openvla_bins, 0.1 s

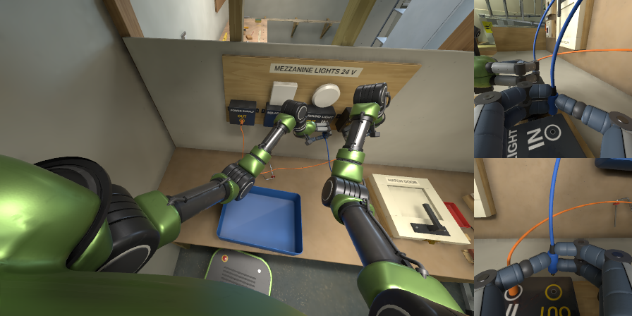R 514 -84 712, 1 55 83, -100 -2 2, 4, tips 0 -11 126, 12 10 129, -12 10 130. L 402 -97 715, 94 22 26, -33 45 83, 4, tips 0 11 126, 12 -10 129, -12 -10 130. Base. Camera 884, 0 -58 -81

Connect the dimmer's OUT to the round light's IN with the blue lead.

129 125 130 128 128 128 0 128 128 128 128 128 128 128 128 128 128 128 128 128 128 128 0 128 128 128 128 128 128 128 128 128 128 128 128
